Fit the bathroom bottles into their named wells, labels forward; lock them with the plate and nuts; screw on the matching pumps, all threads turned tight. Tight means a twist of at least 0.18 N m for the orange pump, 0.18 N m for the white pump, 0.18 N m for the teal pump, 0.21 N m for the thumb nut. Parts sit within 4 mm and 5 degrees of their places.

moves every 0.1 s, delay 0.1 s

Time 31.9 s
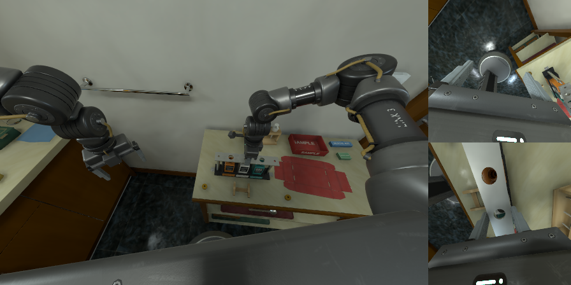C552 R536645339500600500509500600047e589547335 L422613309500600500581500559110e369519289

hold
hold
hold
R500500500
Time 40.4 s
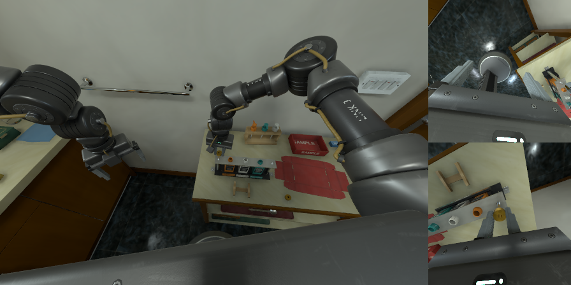C552 R504644345500600500403500522025e555540339 L422612309500600500581500559110e370519289

R499504496
R499504496
R500505497
R500505498
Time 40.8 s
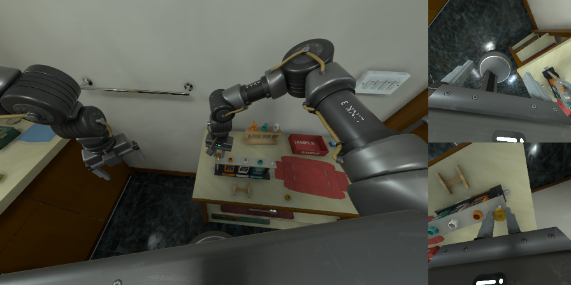C552 R504646343500600500403500522025e554542339 L422612309500600500581500559110e370519289

R500505498
R500505499
R500506499
R500506500
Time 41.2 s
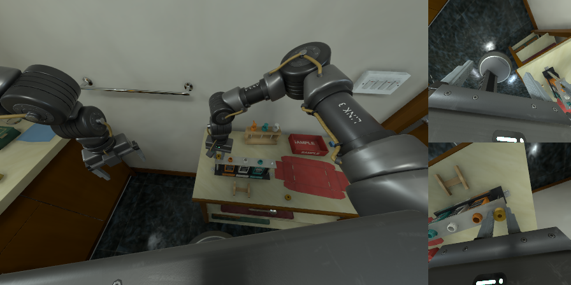C552 R503648343500600500403500522025e554543339 L422612309500600500581500559110e370519289

R500505500
R500503500
R500502500
hold
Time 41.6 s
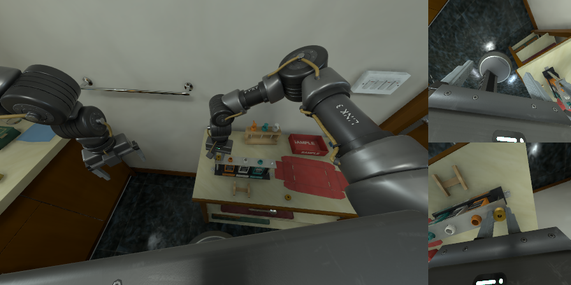C552 R503650343500600500403500522025e554545339 L422612309500600500581500559110e370519289

hold
R500501500499511500500
R500501500499524500500
R500501500500542500500e502508500
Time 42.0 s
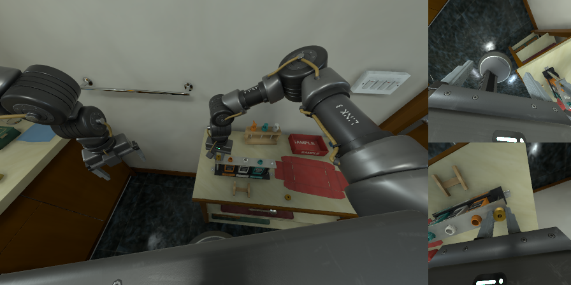C552 R503650343500600500403500526025e554545339 L422612309500600500581500559110e370519289

R500501500500555500500
R500501500500563500500
R500501500500564500500
R500501500500566500500
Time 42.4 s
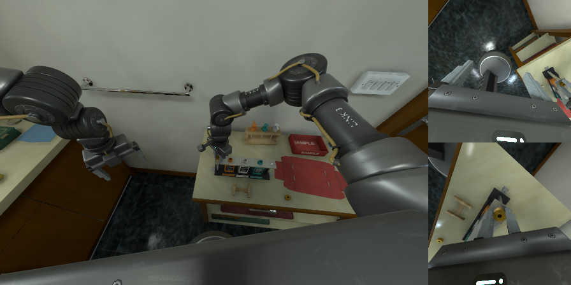C552 R503650343500600500440500580025e556549339 L422613309500600500581500559110e370519290

R500501500500566500500
R500501500500565500500
R500501500500565500500e502512500
R500501500500566500500e500502500
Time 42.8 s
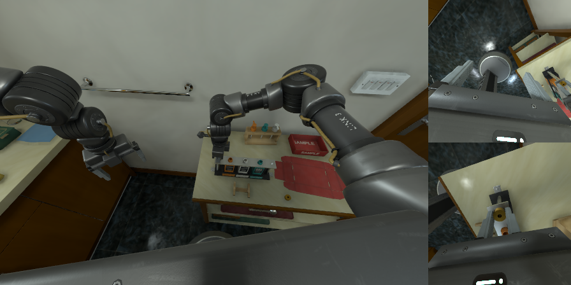C552 R503650343500600500524500597025e558555339 L422613309500600500581500559110e370519289

R500501500500565500500
R500501500500565500500e496498501
R500501500500565500500
R500501500500565500500e498498500
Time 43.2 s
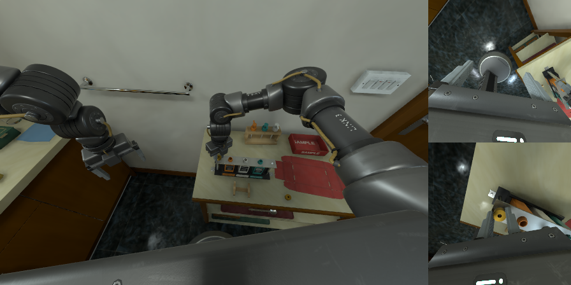C552 R503649343500600500590500543025e559556339 L422612309500600500581500559110e370518289

R500501500500565500500e499502500
R500501500500565500500e499500500
R500501500500565500500e499500500
R500501500500565500500
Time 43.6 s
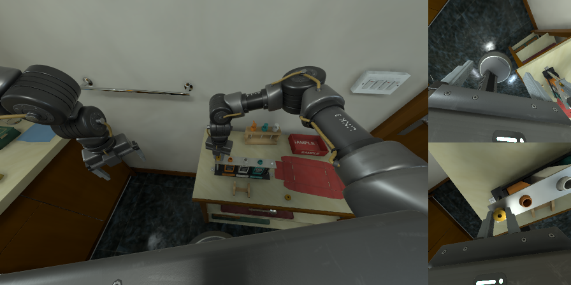C552 R504650343500600500591500458025e558556339 L422612309500600500581500559110e370519289

R500501500500565500500e499498500
R500501500500565500500
R500501500500565500500e499495500
R500501500500565500500
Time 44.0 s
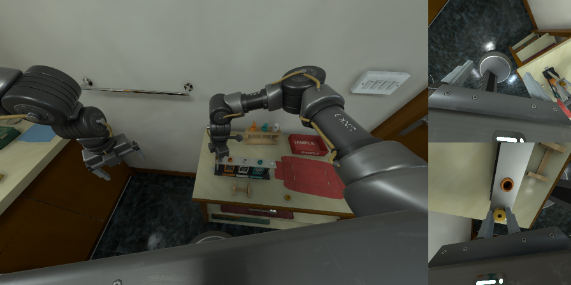C552 R504650343500600500525500403025e558556339 L422612309500600500581500559110e370519289

R500501500500564500500e497498501
R500501500500564500500
R500501500500563500500e501505500
R500500500500552500500
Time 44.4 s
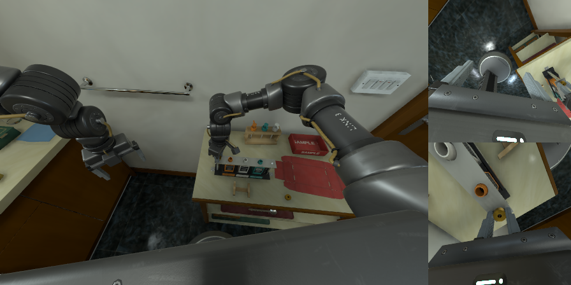C552 R504649343500600500442500418025e558555339 L422612309500600500581500559110e370518289

R500500500500538500500
R500500500500521500500
hold
hold
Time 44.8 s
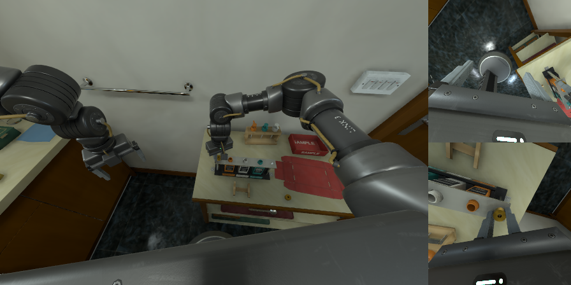C552 R504650343500600500408500461025e559559339 L422612309500600500581500559110e370519289

hold
R500501500500500500511
hold
hold
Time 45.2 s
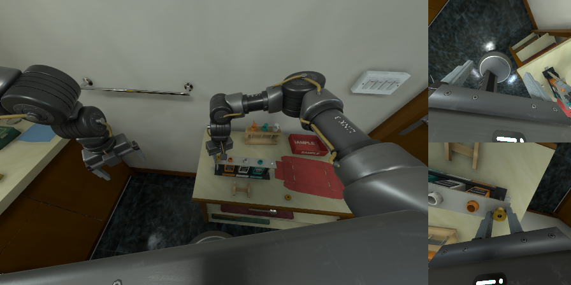C552 R504650343500600500407500462036e559559339 L422612309500600500581500559110e370519289

hold
R500499500500489500500
R500499500500472500500
R500500500500454500500e494488501
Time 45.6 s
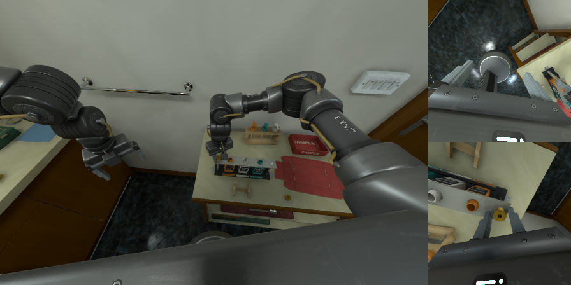C552 R504650343500600500411500454036e559559339 L422612309500600500581500559110e370519289

R500500500500442500500
R500499501500436500500
R500499500500434500500
R500500500500434500500e493485500
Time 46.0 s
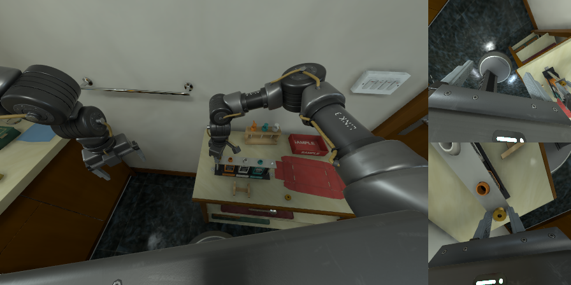C552 R504650343501600500469500405036e558554339 L422612309500600500581500559110e370519289

R500500500500434500500
R500500500500434500500
R500499500500434500500e493484499
R500500500499434500500
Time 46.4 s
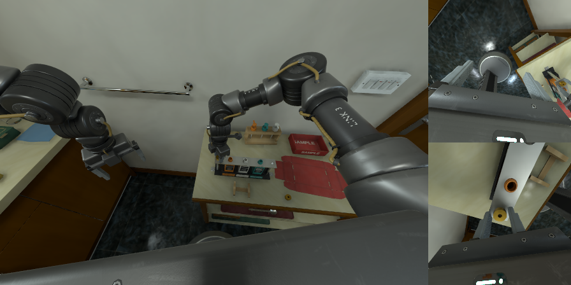C552 R504650343501600500555500417036e555548339 L422612309500600500581500559110e370518289

R500499500500434500500
R500500500500433501500e492486498
R500500500500434501500
R500500500499434500500e496494499
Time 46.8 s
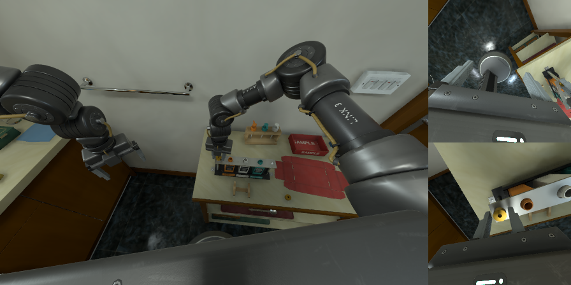C552 R503650343500600500600500491036e552543338 L422612309500600500581500559110e370519289

R500500500500434500500e500501500
R500500500500435500500
R500500500500434500500e500499500
R500499500500433500500
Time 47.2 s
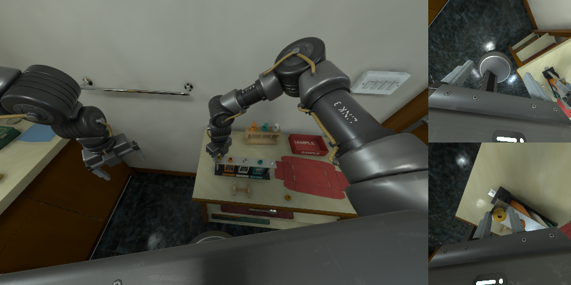C552 R503650343500600500569500572036e550541338 L422612309500600500581500559110e370519289

R500500499500434500500e504504501
R501500500500437500500
R501500499499443500500e504505501
R500499500500458500476
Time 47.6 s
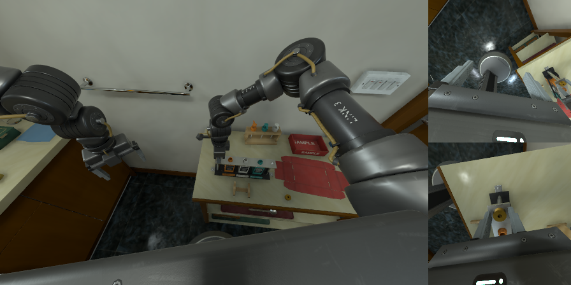C552 R504650343500600500490500599036e551541338 L422612309500600500581500559110e370519289

R500500500500478500500
hold
hold
R500500500500511500500
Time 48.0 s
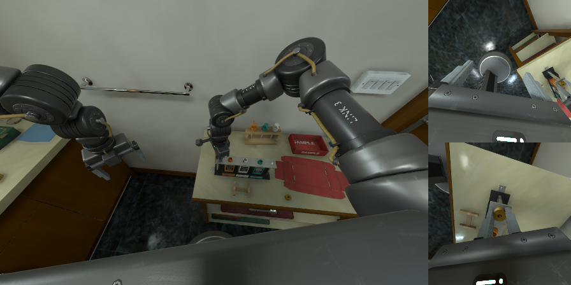C552 R504650343500600500462500592025e551541338 L422612309500600500581500559110e370519289

R500500500500530500500
R500500500500548500500
R500500500500559500500
R500500500500564500500
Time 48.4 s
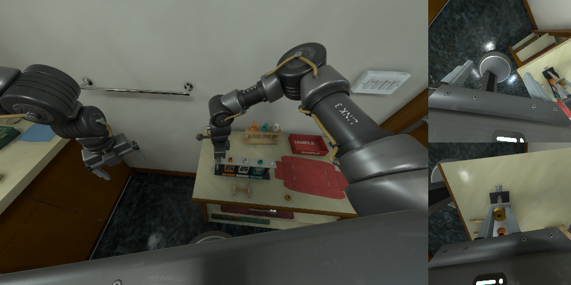C552 R503650343500600500505500600025e552543338 L422612309500600500581500559110e370519289

R500500500500566500500
R500500500500566500500
R500500500500566500500e506513501
R500500500500566500500
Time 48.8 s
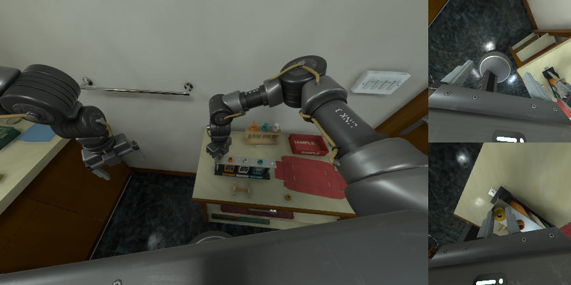C552 R504650343500600500581500559025e556550339 L422612309500600500581500559110e370519289

R500500500500566500500
R500500500500566500500
R500500500500567500500e503510500
R500500500500567500500e501502500
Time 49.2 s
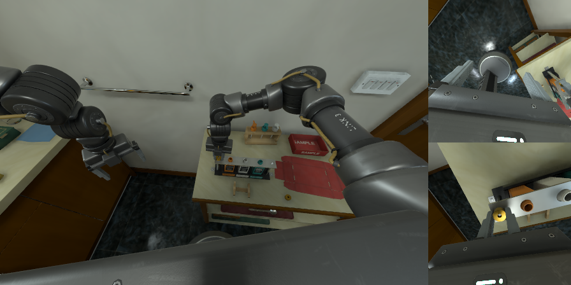C552 R504650343500600500597500474025e558556339 L422612309500600500581500559110e370519289

R500500500500566500500e497498501
R500500500500567499500e497497500
R500500500500566499500
R500500500500566500500e497499501
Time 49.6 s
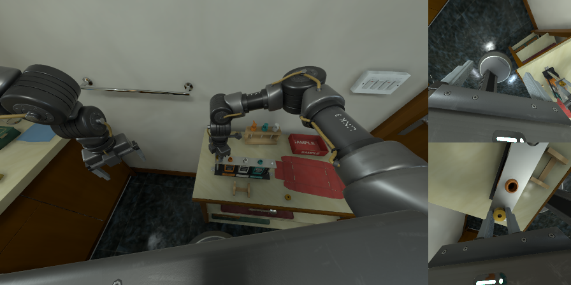C552 R504650343500600500539500408025e558556339 L422612309500600500581500559110e370519289

R500500500500566500500
R500500500500566500500e497497501
R500500500500567500500e500500500
R500500500500563500500
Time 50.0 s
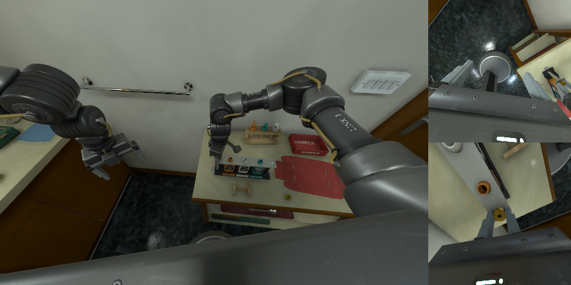C552 R504650343500600500453500412025e559556339 L422612309500600500581500559110e370518289

R500500500500558500500
R500500500500544500500
R500500500500524500500
hold
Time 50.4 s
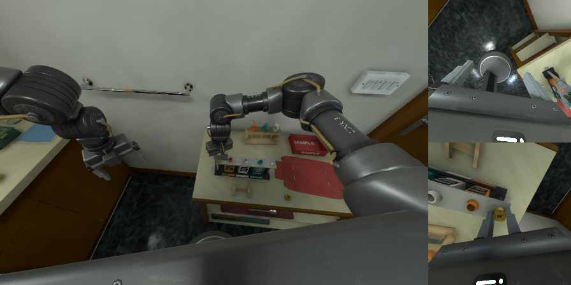C552 R504651343500600500407500463025e560560339 L422613309500600500581500559110e370519289

hold
hold
R500500500500500500511
hold
hold
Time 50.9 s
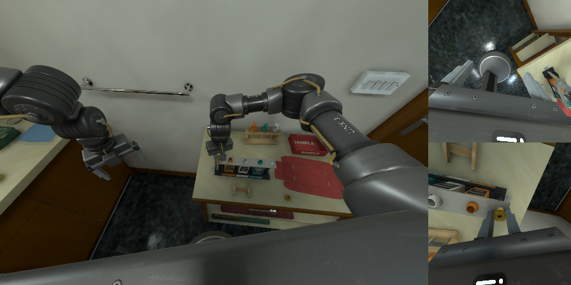C552 R504651343500600500406500466026e560560339 L422613309500600500581500559110e370519289

hold
R500500500500489500500
R500500500500471500500e496491501
R500500500500454500500
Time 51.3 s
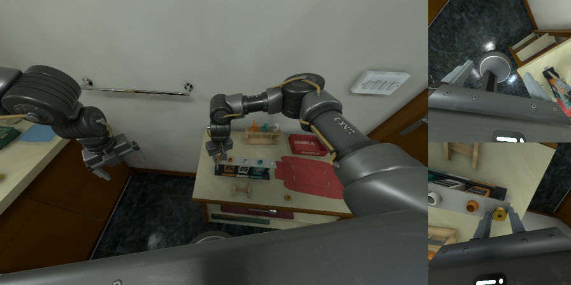C552 R504651343500600500410500457036e560560339 L422613309500600500581500559110e370519289

R500499500500443500500
R500499500500437500500
R500500500500434500500e493485501
R500500500500434500500
